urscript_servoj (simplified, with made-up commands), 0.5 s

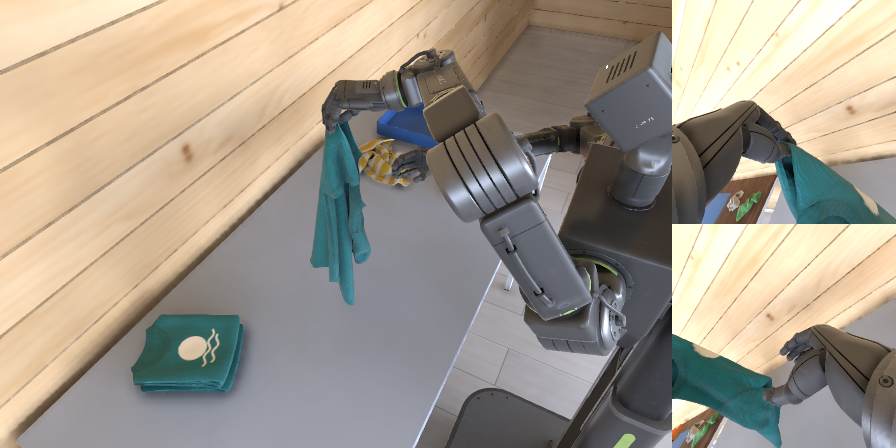R joints 20 67 -36 131 4 -15 148, 482 -131 285, 26 96 -9, 97 -26 0, 51, tips 12 8 104, 18 71 106, 3 72 105, -10 72 102, -24 73 92. L joints 152 18 -121 105 75 -81 106, 541 82 525, 52 14 -84, -75 -39 -53, 0, tips 11 -35 104, 19 -40 105, 3 -41 106, -11 -38 102, -24 -40 92. Torso joints 742. Base. Camera 131 719 981, 40 -61 -68, -86 -51 -5
right: servoj([0.3535, 1.1743, -0.6346, 2.2908, 0.0691, -0.2680, 2.5770])
right: rq_move(93)
right: set_thumb([0.012, 0.008, 0.104])
right: set_index([0.018, 0.071, 0.106])
right: set_middle([0.003, 0.072, 0.105])
right: set_ring([-0.010, 0.072, 0.102])
right: set_little([-0.024, 0.073, 0.092])
left: servoj([2.6577, 0.3221, -2.1037, 1.8310, 1.3162, -1.4088, 1.8491])
left: rq_move(255)
left: set_thumb([0.011, -0.035, 0.104])
left: set_index([0.019, -0.040, 0.105])
left: set_middle([0.003, -0.041, 0.106])
left: set_ring([-0.011, -0.038, 0.102])
left: set_little([-0.024, -0.040, 0.092])
set_torso([0.742])
set_base([0.000, 0.000, 0.0000])

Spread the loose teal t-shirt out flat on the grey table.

right: set_thumb([0.012, 0.007, 0.104])
right: set_index([0.018, 0.072, 0.106])
right: set_ring([-0.010, 0.071, 0.102])
left: servoj([2.7162, 0.2149, -2.2031, 1.7989, 1.3712, -1.4199, 1.7892])
left: rq_move(254)
left: set_thumb([0.017, -0.067, 0.086])
left: set_index([0.015, -0.023, 0.096])
left: set_middle([0.004, -0.029, 0.099])
left: set_little([-0.023, -0.040, 0.092])
